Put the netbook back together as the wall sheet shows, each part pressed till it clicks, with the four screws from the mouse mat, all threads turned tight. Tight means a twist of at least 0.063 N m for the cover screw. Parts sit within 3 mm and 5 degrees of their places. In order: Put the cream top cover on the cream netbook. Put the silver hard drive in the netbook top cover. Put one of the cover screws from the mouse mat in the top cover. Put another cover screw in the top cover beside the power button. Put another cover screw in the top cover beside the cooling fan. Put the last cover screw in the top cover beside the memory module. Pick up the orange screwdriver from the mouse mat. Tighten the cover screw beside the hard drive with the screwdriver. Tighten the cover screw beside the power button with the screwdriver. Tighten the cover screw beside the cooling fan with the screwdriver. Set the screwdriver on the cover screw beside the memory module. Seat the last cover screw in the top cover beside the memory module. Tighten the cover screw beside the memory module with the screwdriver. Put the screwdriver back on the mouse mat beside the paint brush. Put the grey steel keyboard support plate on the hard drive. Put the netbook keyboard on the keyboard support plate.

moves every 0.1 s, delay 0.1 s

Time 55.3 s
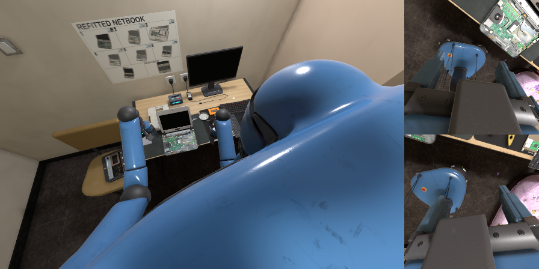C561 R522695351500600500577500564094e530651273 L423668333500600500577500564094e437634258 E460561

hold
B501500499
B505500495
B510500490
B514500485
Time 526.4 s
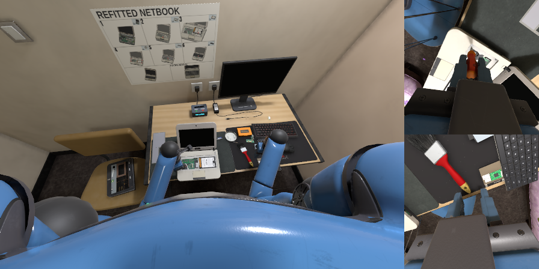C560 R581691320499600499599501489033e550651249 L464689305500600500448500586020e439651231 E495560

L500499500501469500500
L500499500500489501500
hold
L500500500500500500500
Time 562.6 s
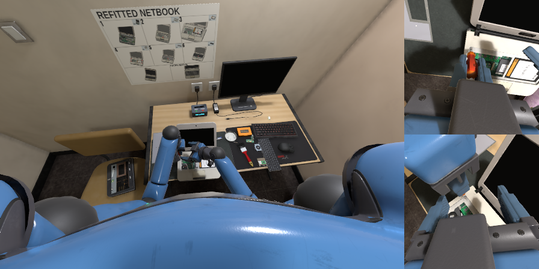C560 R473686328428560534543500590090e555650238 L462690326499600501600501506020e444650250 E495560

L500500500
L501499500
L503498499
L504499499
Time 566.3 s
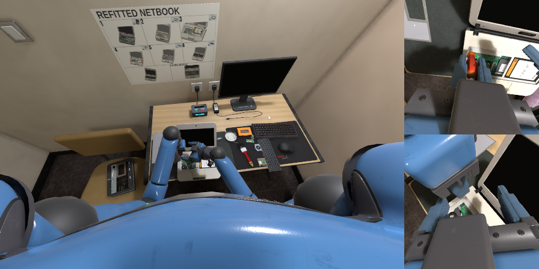C560 R473686327428560534543501590090e555650238 L463691325500600500600500506020e444650249 E495560

L498498499
L497499499
L497500499
hold
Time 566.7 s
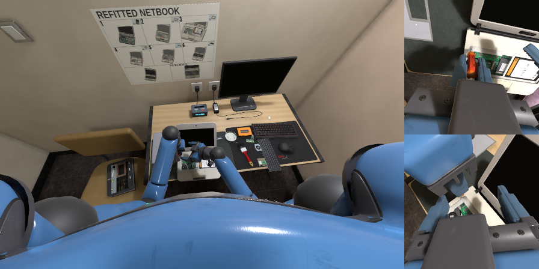C560 R473686327428560534543501590090e555650238 L462690325500600500600500506020e444650249 E495560

L499501500
L500501500
L500502500
hold
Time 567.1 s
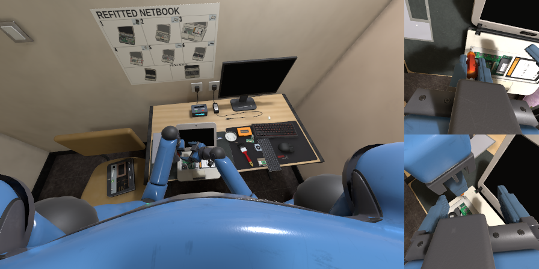C560 R473686327428560534543501590090e555650238 L462690325500600500600500506020e444650249 E495560

hold
L498501500500500496500
L496501500500500493500
L496501500500500492500
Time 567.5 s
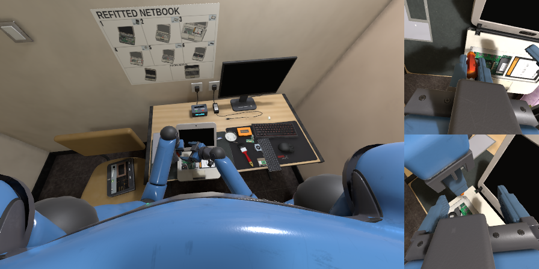C560 R473686327428560534543501590090e555650238 L461691325504600500600496506020e444651249 E495560

L496502500501500493500
L496503499501500494500
L496504499501500494500
L496504500500500493500
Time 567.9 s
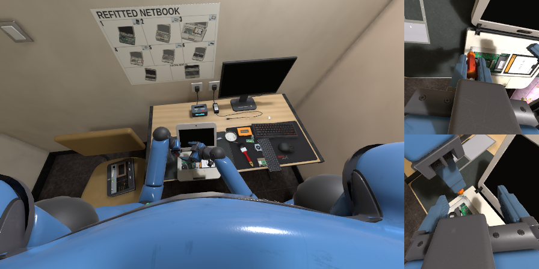C560 R473686327428560534543500590090e555650238 L459691325515599501599485506020e443651247 E495560

L496505500500500494500
L498504500500500497500
hold
hold
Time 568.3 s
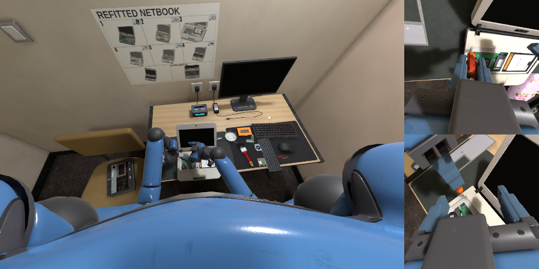C560 R473686328428560534543500590090e555650238 L458691325522598502597478506020e442651246 E495560

L500504499
hold
hold
L499504500500500497500
L497505500500500495500
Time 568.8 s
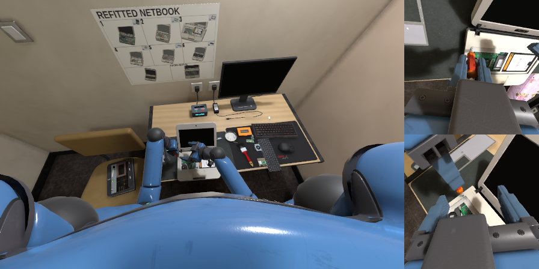C560 R473686328428560534543500590090e555650238 L458691325523597502597477506020e442651246 E495560

L496505500500500494500
L497506500500500494500
L497506500500500494500
L497506499500500494500
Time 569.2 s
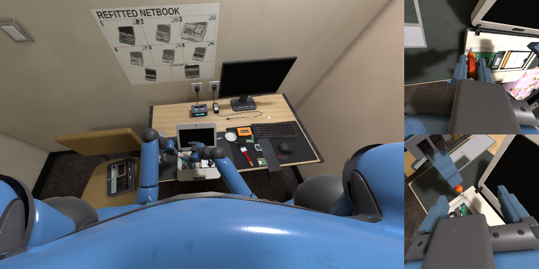C560 R473686328428560534543500590090e555650238 L456691325533595502594467505020e442651246 E495560

L498506499500500496500
hold
hold
hold
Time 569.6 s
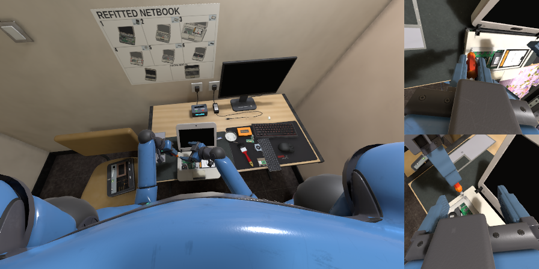C560 R473686328428560534543500590090e555650238 L455692325537593503593462505020e441651246 E495560

L501503500
L501502500
L501501500
hold
hold
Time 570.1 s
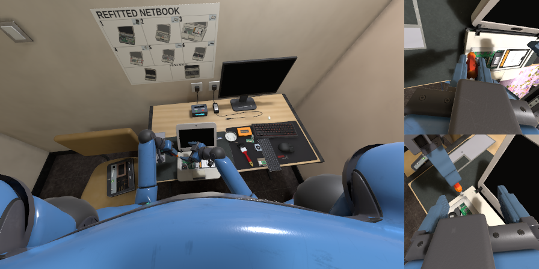C560 R473686327428560534543501590090e555650238 L455692325537593502593463505020e441651245 E495560

hold
L501499500500500502500
L503498500499500505500
L506497501499500510500
L509496502499500514500
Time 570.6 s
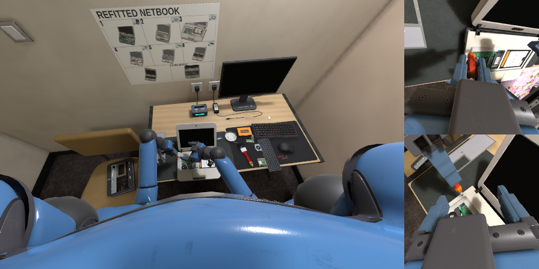C560 R473686327428560534543501590090e555650238 L456691325534594502594466505020e442651245 E495560

L511496502499500515500
L511497502499500515500
L510499502500500514500
L508500502500500512500
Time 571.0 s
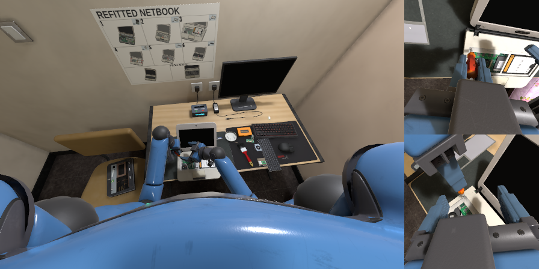C560 R473686327428560534543501590090e555650238 L460690326512599500599488506020e443651249 E495560

L504500501499500508500
L501501500
L500502499
L500502499
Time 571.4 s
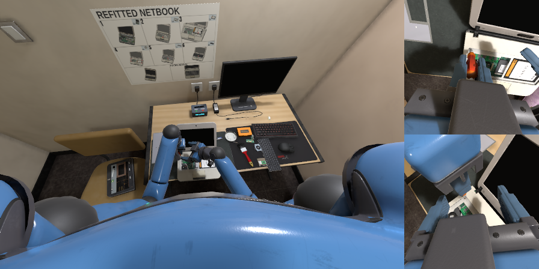C560 R473686327428560534543501590090e555650238 L462690326499600500600501506020e444650251 E495560

hold
hold
L500498501
L500497500
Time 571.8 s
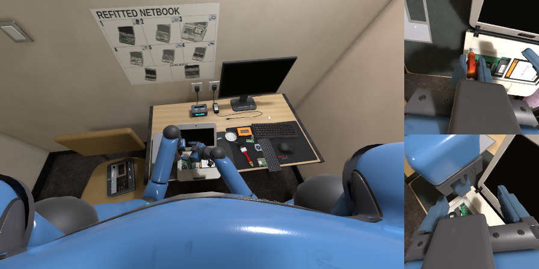C560 R473686327428560534543501590090e555650238 L462691326499600500600501506020e444650251 E495560

hold
hold
L500500499
L500501499
L500502500
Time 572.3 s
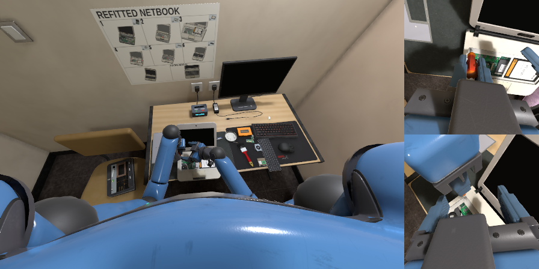C560 R473686327428560534543501590090e555650238 L462690326500600500600500506020e444650251 E495560

L500502500
hold
hold
L500498500
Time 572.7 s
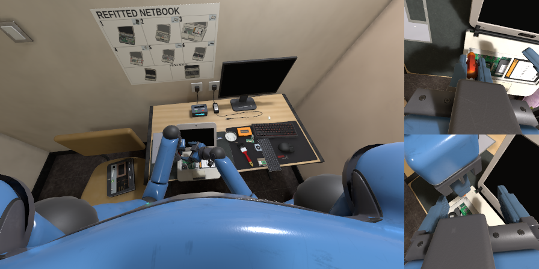C560 R473686327428560534543501590090e555650238 L462691326500600500600500506020e444650250 E495560

L500497500
L500498498
L501499497
L501500498
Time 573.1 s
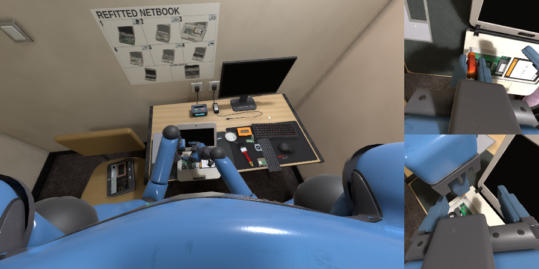C560 R473686327428560534543501590090e555650238 L462690325500600500600500506020e444650250 E495560

L500501499
hold
L500502500
hold
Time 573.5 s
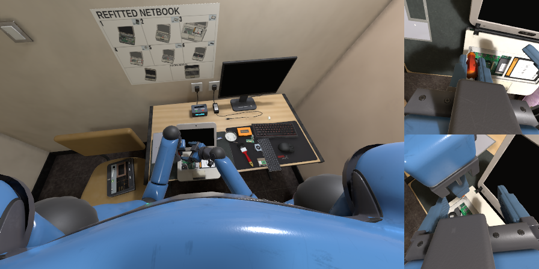C560 R473686327428560534543501590090e555650238 L463691325500600500600500506020e444650250 E495560

hold
L500499499
L500497499
hold
L501499499
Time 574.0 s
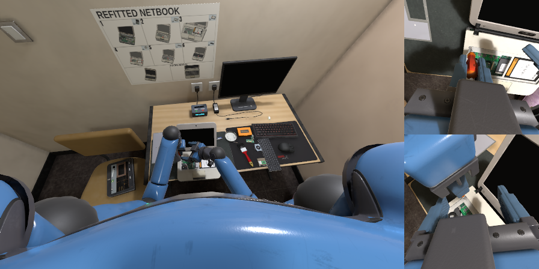C560 R473686327428560534543501590090e555650238 L463690325500600500600500506020e444650249 E495560

hold
L500501499
hold
L500501500
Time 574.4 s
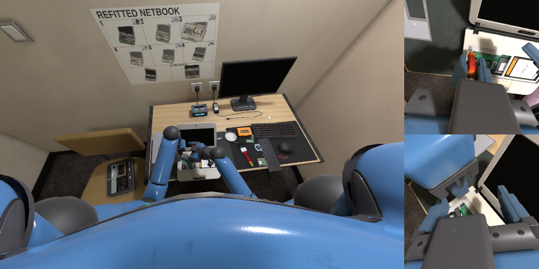C560 R473686327428560534543501590090e555650238 L463690325500600500600500506020e444650249 E495560

L500501500
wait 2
L500500500
L500499500
L499498502
L499499504
L499500503
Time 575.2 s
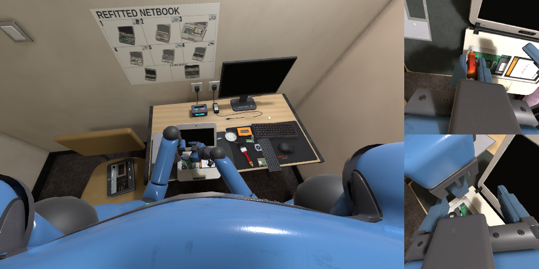C560 R473686327428560534543501590090e555650238 L463690325500600500600500506020e444650250 E495560

L500501501
L500501500
hold
L499500500
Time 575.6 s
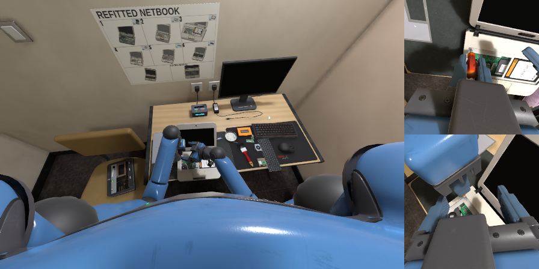C560 R473686327428560534543501590090e555650238 L462691326500600500600500506020e444650250 E495560

L498500500
hold
L498500500
hold
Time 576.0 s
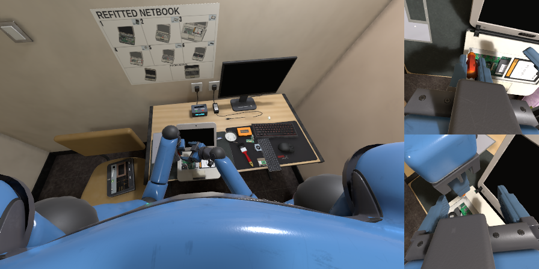C560 R473686327428560534543501590090e555650238 L462691326500600500600500506020e444650250 E495560

hold
L500500500
L502500500
L503500500
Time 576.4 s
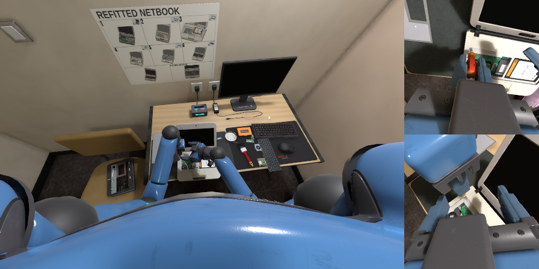C560 R473686327428560534543501590090e555650238 L462691326500600500600500506020e444650250 E495560

L503500500
hold
L502500500
hold
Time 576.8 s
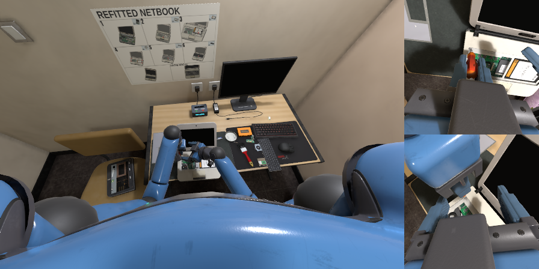C560 R473686327428560534543501590090e555650238 L463691326499600500600501506020e445650250 E495560

hold
hold
L499500500
L498500501
L498500502
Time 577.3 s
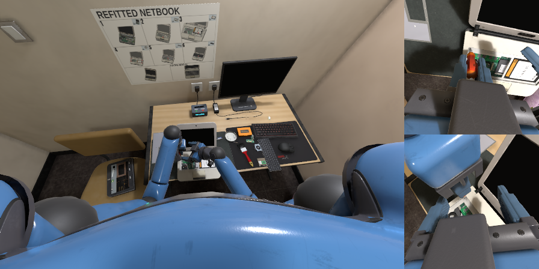C560 R473686327428560534543501590090e555650238 L463691326499600500600501506020e445650250 E495560

L499499503
hold
hold
hold
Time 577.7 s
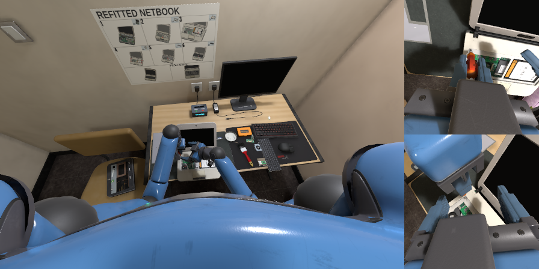C560 R473686327428560534543501590090e555650238 L462691327500600499600500506020e445650251 E495560

L500500499
L501500498
L501501498
L500501499
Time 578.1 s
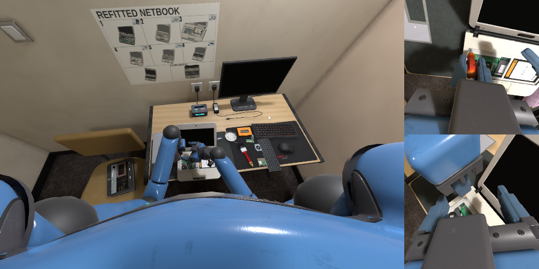C560 R473686327428560534543501590090e555650238 L463691326500600500600500506020e444650251 E495560

L500501498
L500501496
L500501495
L500501496
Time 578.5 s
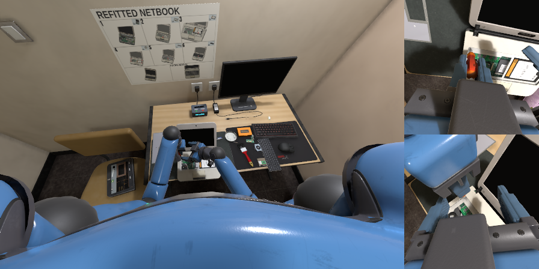C560 R473686327428560534543501590090e555650238 L463691325500600501600500506020e444650250 E495560

L500502496
L500502496
hold
hold
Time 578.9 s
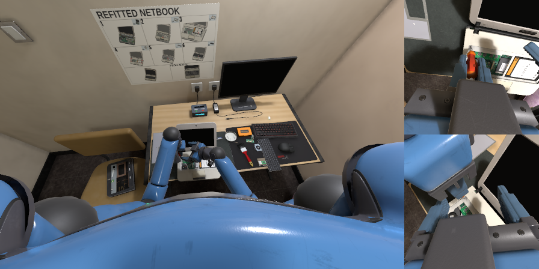C560 R473686327428560534543501590090e555650238 L463691324500600501600500506020e444651249 E495560

L500501499
L499500500
L499497500
L500495500
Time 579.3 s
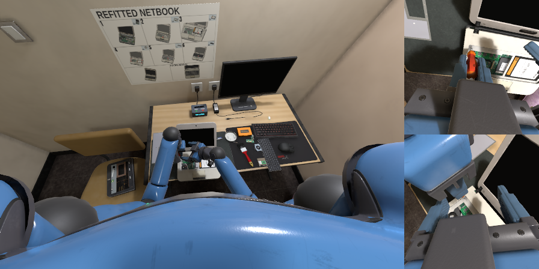C560 R473686327428560534543501590090e555650238 L463691324500600500600500506020e444651248 E495560

L500496501
hold
hold
hold
R505495497500500500460 L500496498503500500500
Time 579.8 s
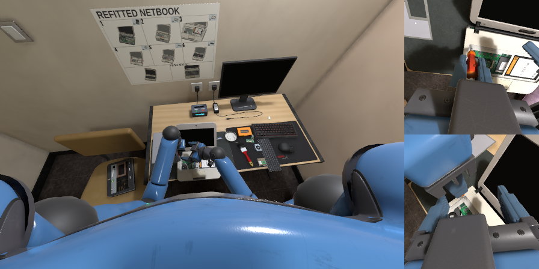C560 R473686327428560534543501590090e555650238 L463690324500600500600500506020e444650249 E495560

R511491494500500500460 L501492496505500500500
R517486492500500500460 L501490495506500500500
R522485490499501499500 L501491497505500501500
R529491492494504496500 L500495498503500501500
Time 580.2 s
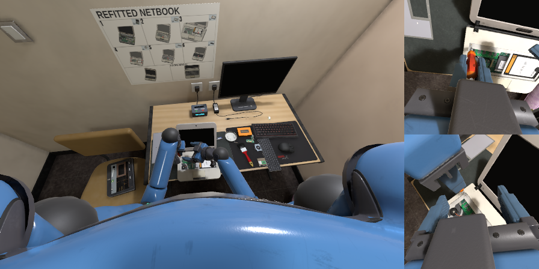C560 R477682325428560534543501590090e557650234 L463687323500600506600500506020e443651245 E495560

R536499495489507494460 L500498500501500500500
R541506498485511492467
R543510498482514490500
R544510498481516489500
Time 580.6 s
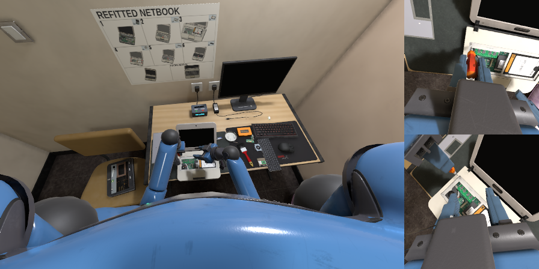C560 R492681323437571532553510584050e556649229 L463686323499600509600500506020e443651244 E495560

R545510498482517489500
R545510498483519489500
R544508498483520488500
R544507497484521488500
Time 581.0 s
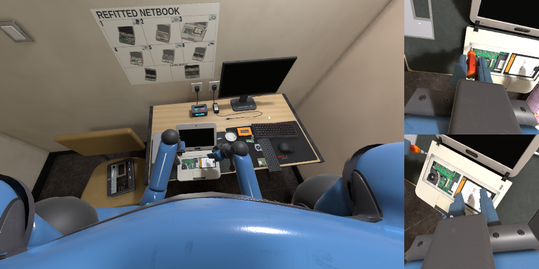C560 R512685321456587524575520563030e553649230 L463686323499600509600500506020e443651244 E495560

R544507497485522489500
R543507497486523489500
R543506497486524488500
R543505497487525487500
